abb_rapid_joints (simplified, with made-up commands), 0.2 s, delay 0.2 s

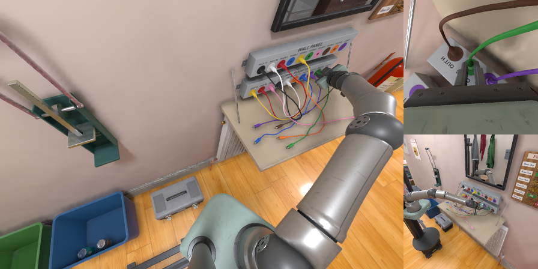R joints 8 66 22 48 39 17 -120, 923 88 954, 79 38 -48, -60 37 -71, 12. Torso joints 479. Camera -12 190 1475, 42 31 -85, 59 -81 0
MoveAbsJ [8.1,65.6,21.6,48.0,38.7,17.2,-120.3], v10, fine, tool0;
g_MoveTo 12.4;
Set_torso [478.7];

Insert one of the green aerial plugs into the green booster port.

MoveAbsJ [5.7,67.2,19.8,44.4,38.2,18.1,-117.9], v80, fine, tool0;
g_MoveTo 0.4;
